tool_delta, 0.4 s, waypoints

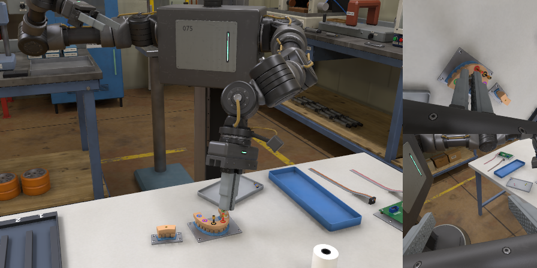R -271 140 1213, 89 42 -18, -15 -10 -98, 110. L 52 427 699, -13 91 -39, -66 -37 -66, 6. Camera 480, 0 37 93, 100 0 0

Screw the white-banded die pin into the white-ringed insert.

R500500500 L500500500500500500501
